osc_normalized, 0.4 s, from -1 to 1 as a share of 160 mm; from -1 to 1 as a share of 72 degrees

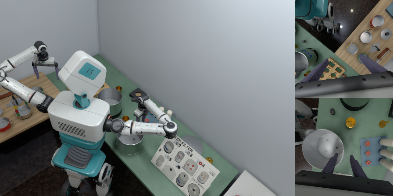R 315 -322 190, 0 0 -100, 89 -45 0, 50. L 302 386 406, 0 0 -100, -32 95 0, 128. Base. Camera -756 -521 1586, 69 11 -72, 28 -95 11

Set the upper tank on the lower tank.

[-0.001, -0.002, -0.032, 0.000, 0.000, 0.000, 0.22, 0.000, 0.000, 0.000, 0.000, 0.000, 0.000, -1.00, 0.000, 0.000, 0.000]
